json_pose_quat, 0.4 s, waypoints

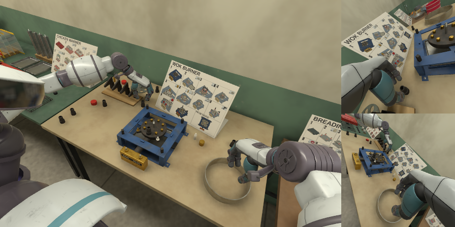R 502 -429 240, 0 0 -100, 82 58 0, 35, tips 22 30 153, 34 86 155, 9 86 155. L 836 180 73, 0 1 -100, -51 86 0, 34, tips 22 -31 153, 34 -86 154, 9 -85 155. Base. Camera 102 -351 768, 67 30 -68, 46 -88 6
{"right": {"position": [0.502, -0.429, 0.240], "rotation": [0.000, -0.459, -0.888, 0.001], "gripper": 0.035, "thumb": [0.022, 0.030, 0.153], "index": [0.034, 0.086, 0.155], "middle": [0.009, 0.086, 0.155]}, "left": {"position": [0.836, 0.180, 0.073], "rotation": [0.002, -0.262, 0.965, 0.003], "gripper": 0.034, "thumb": [0.022, -0.031, 0.153], "index": [0.034, -0.086, 0.154], "middle": [0.009, -0.085, 0.155]}, "base": [0.000, 0.000, 0.000]}

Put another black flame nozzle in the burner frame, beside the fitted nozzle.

{"right": {"position": [0.502, -0.428, 0.240], "gripper": 0.036, "index": [0.034, 0.087, 0.155]}, "left": {"position": [0.836, 0.177, 0.050], "rotation": [0.002, -0.258, 0.966, 0.003], "gripper": 0.022, "thumb": [0.022, -0.037, 0.153], "index": [0.034, -0.079, 0.154], "middle": [0.009, -0.076, 0.155]}}
